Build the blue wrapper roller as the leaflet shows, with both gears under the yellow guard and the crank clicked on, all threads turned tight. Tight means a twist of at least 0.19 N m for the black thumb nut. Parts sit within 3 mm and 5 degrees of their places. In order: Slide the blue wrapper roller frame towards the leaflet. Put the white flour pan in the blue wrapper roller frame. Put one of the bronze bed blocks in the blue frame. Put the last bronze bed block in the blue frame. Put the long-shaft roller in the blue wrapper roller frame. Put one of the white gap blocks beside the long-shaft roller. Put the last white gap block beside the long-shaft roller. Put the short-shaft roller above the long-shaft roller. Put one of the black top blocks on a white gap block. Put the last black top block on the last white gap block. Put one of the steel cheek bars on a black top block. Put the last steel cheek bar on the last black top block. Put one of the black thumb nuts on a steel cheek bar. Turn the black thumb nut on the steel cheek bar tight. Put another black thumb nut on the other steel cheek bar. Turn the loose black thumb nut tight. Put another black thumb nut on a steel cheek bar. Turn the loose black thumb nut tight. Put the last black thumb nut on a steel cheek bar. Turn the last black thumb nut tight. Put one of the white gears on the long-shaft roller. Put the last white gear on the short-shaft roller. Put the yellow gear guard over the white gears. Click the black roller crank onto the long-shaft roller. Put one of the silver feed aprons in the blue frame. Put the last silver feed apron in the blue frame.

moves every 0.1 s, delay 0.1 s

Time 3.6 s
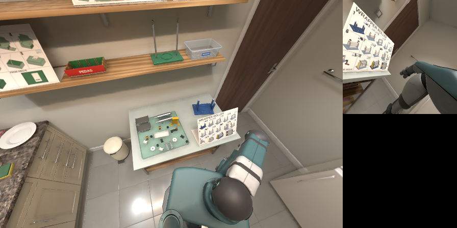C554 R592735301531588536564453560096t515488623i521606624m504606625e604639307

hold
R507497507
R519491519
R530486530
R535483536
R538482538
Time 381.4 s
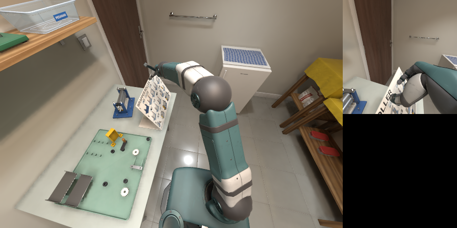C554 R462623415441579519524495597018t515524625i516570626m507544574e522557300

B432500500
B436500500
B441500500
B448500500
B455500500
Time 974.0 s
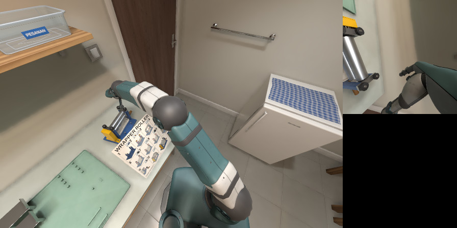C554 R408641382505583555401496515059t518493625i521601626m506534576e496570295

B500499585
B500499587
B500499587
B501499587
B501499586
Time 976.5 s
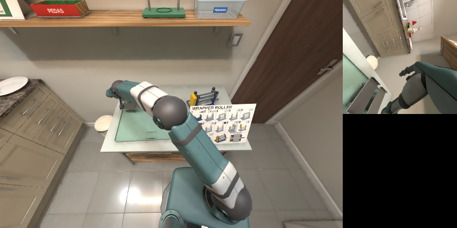C554 R408642384505583555401496515059t518493625i521601626m506535576e495571296

R500544525
R500546526502502500500
R501546526
R501540523501502500500
R500531518
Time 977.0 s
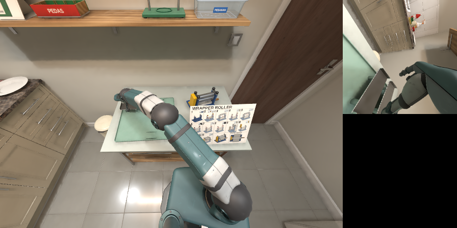C554 R409665397508582556402497518059t518493625i521601626m506535576e491590305

R500517510
R500507503501500501500
hold
hold
hold
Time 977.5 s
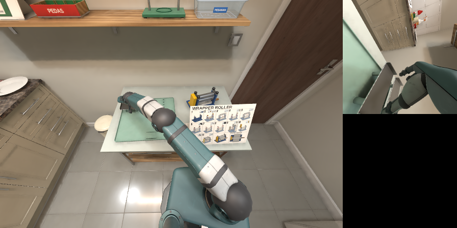C554 R409673402508582557402496520059t518493625i521601626m506535576e490599308

hold
R501499500
hold
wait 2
R500510500
R501520499
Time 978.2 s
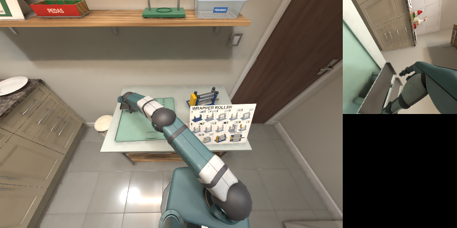C554 R409673402508582557402496520059t518493625i521601626m506535576e490599308

R501523499
R500517500500500500500
R500510500
hold
hold
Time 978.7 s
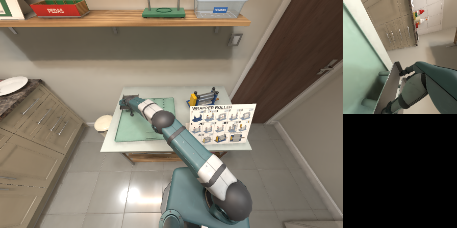C554 R409682401508582557402496520059t518493625i521601626m506535576e489604309

hold
Rt501487496i502517494
Ri502518493
hold
Rt500482492i501515492
Rt501477489i501517491
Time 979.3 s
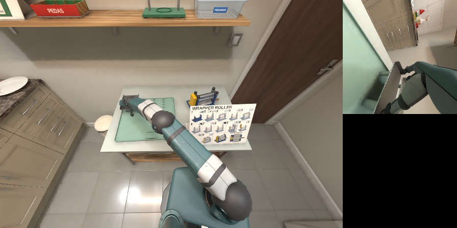C554 R409682402508582557402496520066t519490624i522608623m506535576e489604309

Rt501475487i502520489
Rt501475487i502521489
Rt501474486
hold
hold
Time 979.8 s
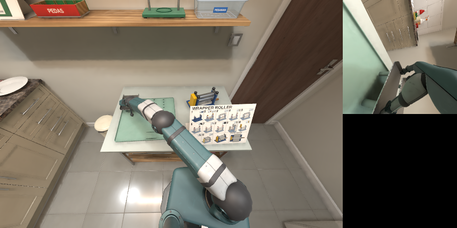C554 R409682401508582557402496520066t520490624i522607623m506535576e489604309

R501500500
hold
hold
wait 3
R502499502
R502497501
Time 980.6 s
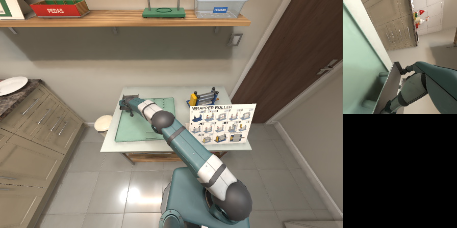C554 R408682401508582557402496519066t520489624i522607624m506535576e489604309

R503495501
R503493502
R502491503
R502491501
R502492500
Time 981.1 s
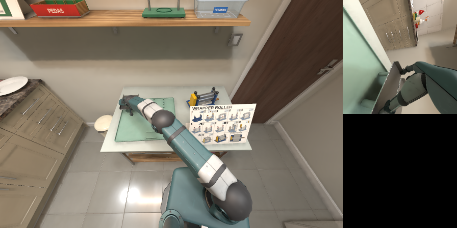C554 R409680401508582557402496520066t523489624i523607624m506535576e489603309

R501491500
R501491501
R501490501
R501489501
R501488500
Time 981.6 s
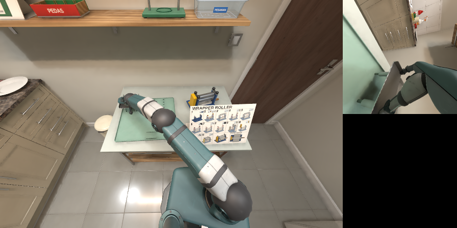C554 R409675401508582557402496520066t523489623i523606624m506535576e490600308

R501490500
R501494499
R500497500
hold
hold
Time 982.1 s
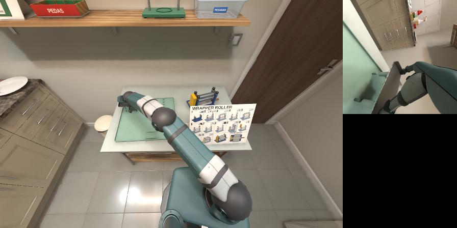C554 R409672401508582557402496520066t523489623i523606624m506535576e490598308

hold
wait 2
R500485499
R498470496499500500500
R492461485498499500500
R485462473497497499500
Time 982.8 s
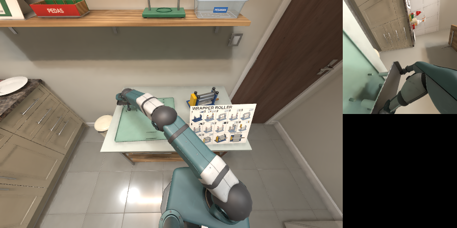C554 R408664400508583556402496520067t523489623i523606624m506535576e490595307

R480463467496496499500
R479463466496496499500
R479464466496496499500
R479465467496497499500
R481469471497497499500
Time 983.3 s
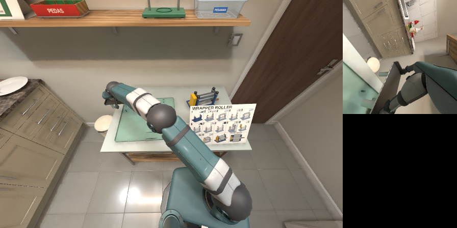C554 R398646383506586551401499513067t523489623i523606624m506535576e489583299

R485475477497498499500
R492486486
hold
hold
hold
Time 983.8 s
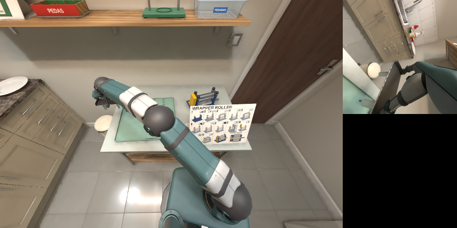C554 R393637375505587548401500511067t523489623i523606624m506535576e488580295

hold
hold
R500499500
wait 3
B500500498
B500500493
B500500485
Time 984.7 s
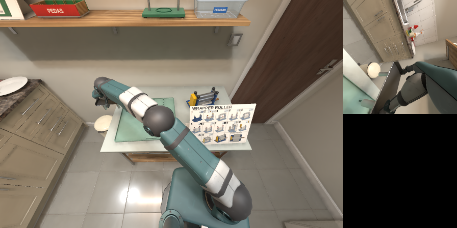C554 R393637375505587548401500511067t523489623i523606624m506535576e487580295

B500500476
R501499501 B500500468
B500500460
R501499500 B500500453
B500500446
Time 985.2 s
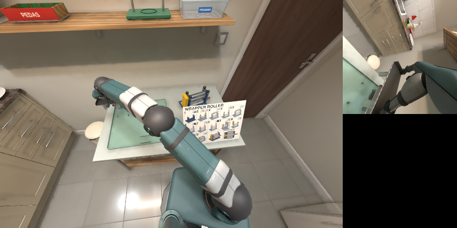C554 R393637376506587548401500511067t523489623i523606624m506535576e487580294

R501499500 B500500440
B500500434
B500500429
R501499500 B500500425
B500500421
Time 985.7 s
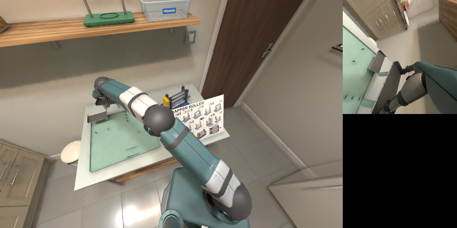C554 R393637376506587548401500511067t523489623i523606624m506535576e486580293

R501499500 B500500417
B500500415
B499500414
R501499500 B499500413
B500500412
